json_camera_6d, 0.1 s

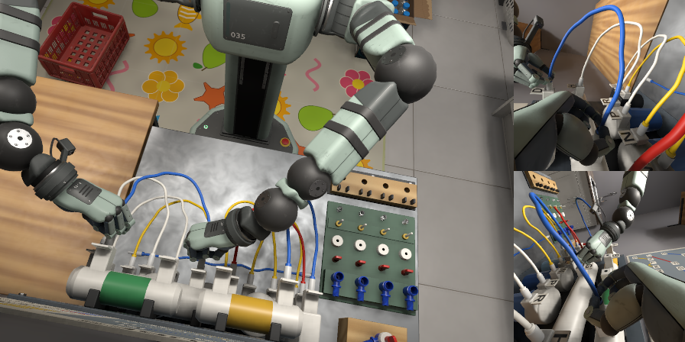R -237 106 616, 7 80 59, 97 7 -22, 0, tips 16 30 90, 16 44 91, 5 38 53, -8 36 47. L -105 163 694, -24 75 62, 97 23 10, 0, tips 15 -29 89, 16 -44 91, 6 -38 53, -8 -36 47. Base. Camera 956, 10 -39 -91
{"right": {"position": [-0.237, 0.106, 0.616], "rotation": [0.218, -0.592, 0.776, 0.973, 0.073, -0.218], "gripper": 0.000, "thumb": [0.016, 0.030, 0.090], "index": [0.016, 0.044, 0.091], "middle": [0.005, 0.038, 0.053], "ring": [-0.008, 0.036, 0.047]}, "left": {"position": [-0.105, 0.163, 0.694], "rotation": [0.070, -0.620, 0.782, 0.968, 0.232, 0.098], "gripper": 0.000, "thumb": [0.015, -0.029, 0.089], "index": [0.016, -0.044, 0.091], "middle": [0.006, -0.038, 0.053], "ring": [-0.008, -0.036, 0.047]}, "base": [0.000, 0.000, 0.000]}

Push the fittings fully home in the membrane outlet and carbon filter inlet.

{"right": {"position": [-0.239, 0.112, 0.613], "rotation": [0.221, -0.587, 0.779, 0.973, 0.076, -0.219], "gripper": 0.000, "thumb": [0.016, 0.045, 0.083], "index": [0.019, 0.031, 0.083], "middle": [0.005, 0.038, 0.053], "ring": [-0.008, 0.035, 0.047]}, "left": {"position": [-0.105, 0.170, 0.690], "rotation": [0.062, -0.616, 0.785, 0.968, 0.228, 0.102], "gripper": 0.000, "thumb": [0.017, -0.044, 0.083], "index": [0.019, -0.031, 0.083], "middle": [0.006, -0.038, 0.053], "ring": [-0.008, -0.036, 0.047]}, "base": [0.000, 0.000, 0.000]}
